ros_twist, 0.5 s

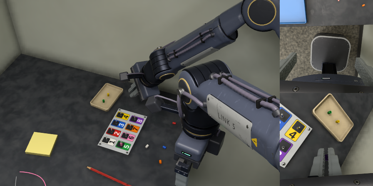R 685 -238 64, 52 -13 -85, 65 -58 49, 6. L 370 76 287, 0 0 -100, 0 -100 0, 110. Camera 258 502 928, 34 -62 -71, -88 -47 -1

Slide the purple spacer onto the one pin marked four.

right_twist: {linear: {x: 0.002, y: 0.038, z: 0.003}, angular: {x: -0.47, y: 0.18, z: 0.47}}
right_gripper: {position: 0.005}
left_twist: {linear: {x: 0.000, y: 0.000, z: 0.000}, angular: {x: 0.00, y: 0.00, z: 0.00}}
left_gripper: {position: 0.110}
